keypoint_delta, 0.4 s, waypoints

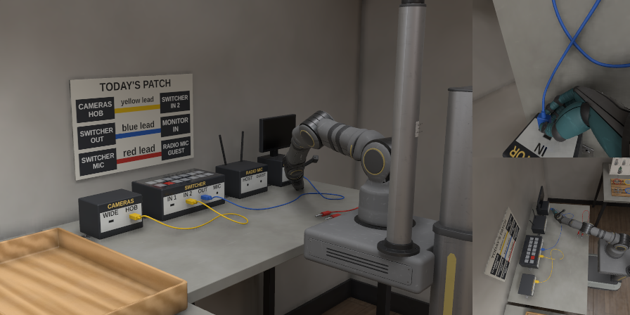R 230 479 2037, 7 -9 99, 12 99 8, 7, tips 13 29 104, 20 48 105, 6 48 105. Base. Camera 522, 0 20 98, 100 0 0

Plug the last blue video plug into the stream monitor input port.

R497492501504524502500510498t502519492i498491496m499491496
